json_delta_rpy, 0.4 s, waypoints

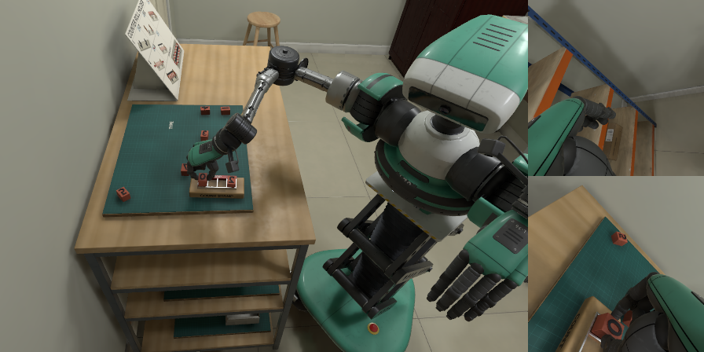R 529 -385 71, -9 -14 -99, 82 -57 0, 9, tips 15 30 124, 15 64 125, 7 45 63, -10 42 56, -22 42 51. L 425 249 331, 0 0 -100, -100 0 0, 96, tips 15 12 123, 21 -106 124, 4 -106 125, -13 -107 122, -28 -104 102. Base. Camera 869 266 816, -47 -53 -71, -80 60 8

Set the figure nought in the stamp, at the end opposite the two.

{"right": {"position": {"x": 0.0, "y": -0.3, "z": -10.1}, "grip": 0.00, "thumb": {"thumb_x": 0.5, "thumb_y": 9.9, "thumb_z": -2.6}, "index": {"index_x": 1.2, "index_y": -9.1, "index_z": -2.1}, "middle": {"middle_x": 0.0, "middle_y": 0.1, "middle_z": 0.0}, "ring": {"ring_x": 0.7, "ring_y": -0.4, "ring_z": 0.5}, "little": {"little_x": 0.7, "little_y": -0.8, "little_z": 0.5}}, "left": {"position": {"x": -0.1, "y": 0.1, "z": -0.2}}, "base": {"forward": 0.0, "left": 0.1, "turn_left": 0.0}}
